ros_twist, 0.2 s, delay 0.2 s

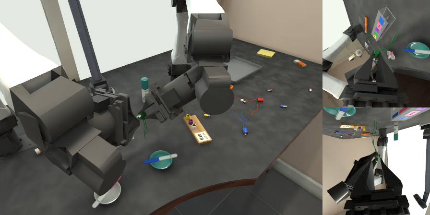R 297 -15 134, -47 85 -24, -86 -50 -8, 23. L 277 28 129, -37 -73 -57, 70 19 -69, 13. Camera 623 -146 447, -66 43 -61, 54 84 0

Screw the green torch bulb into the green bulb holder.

right_twist: {linear: {x: -0.008, y: 0.007, z: -0.001}, angular: {x: 0.03, y: -0.06, z: 0.00}}
right_gripper: {position: 0.021}
left_twist: {linear: {x: 0.000, y: 0.000, z: 0.000}, angular: {x: 0.00, y: 0.00, z: 0.00}}
left_gripper: {position: 0.003}
